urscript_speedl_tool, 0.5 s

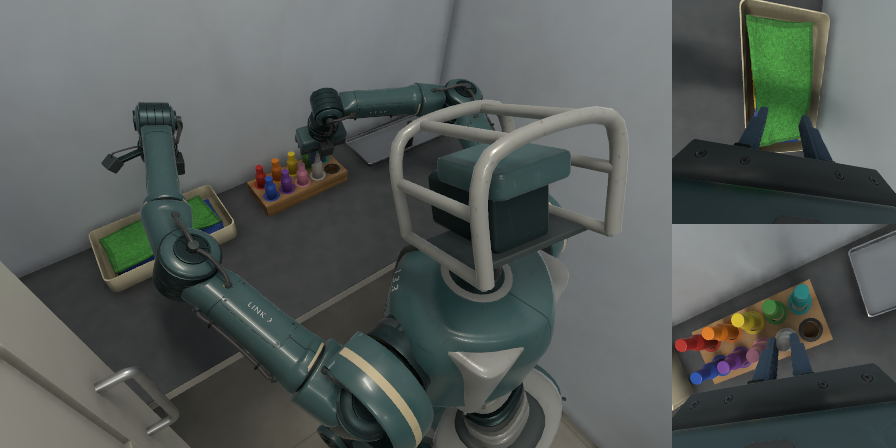R -60 683 840, -15 93 35, 92 0 40, 18. L -382 627 643, -27 96 6, -39 -16 91, 44. Base. Camera 781, -1 75 67, 100 2 0

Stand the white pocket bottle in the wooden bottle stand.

speedl(in_tool([-0.007, -0.001, 0.020, 0.00, 0.00, 0.00]), a=5) # right
rq_move(226) # right
speedl(in_tool([0.000, 0.000, 0.000, 0.00, 0.00, 0.00]), a=5) # left
rq_move(153) # left
set_base([0.000, 0.000, 0.000])
